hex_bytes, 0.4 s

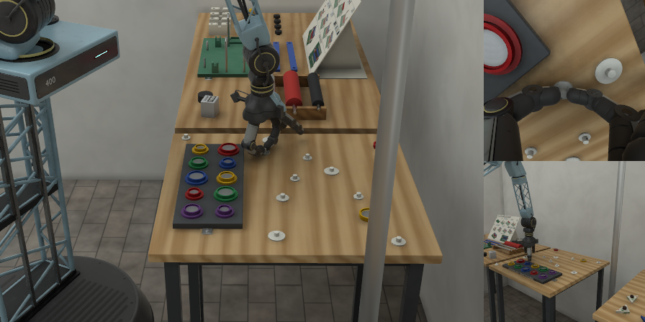R 59 925 1718, 4 100 5, 65 -7 76, 7, tips 0 -17 158, 30 124 157, 0 13 161, -30 125 157. Camera 934, 0 49 87, 100 0 0

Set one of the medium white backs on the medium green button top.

8008087BE800800800F8C80080E7F78007AF8458008027F18007D0830
